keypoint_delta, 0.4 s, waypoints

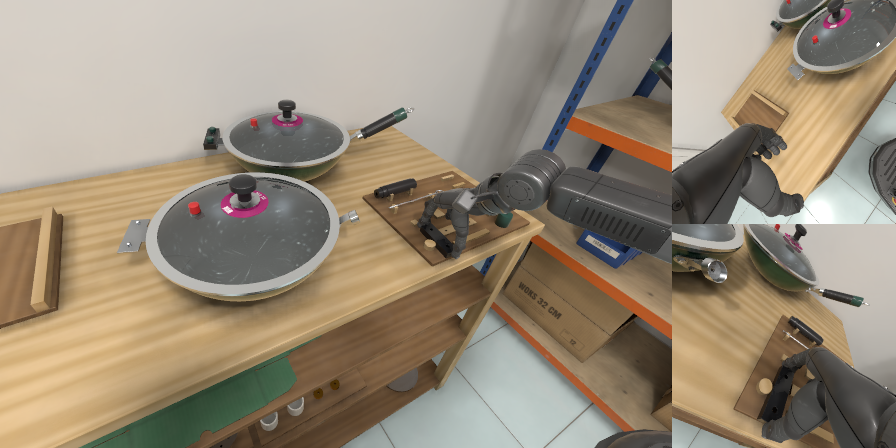R 241 434 500, 0 100 0, -43 0 90, 84, tips 15 0 125, 24 101 126, 6 98 125, -10 40 59, -21 40 53. L -389 258 108, 5 96 -26, 16 -26 -95, 67, tips 15 -6 124, 21 -88 126, 4 -87 125, -12 -88 122, -27 -87 110. Base. Head -30 33. Camera 461, 4 64 77, 100 -7 0

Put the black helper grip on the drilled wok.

R500480500493499514506499486t499514501i500496501m500491500r500501498l500501499 L500500500499501505501499496t500499500i500499500m500500500l499497498 B500500500
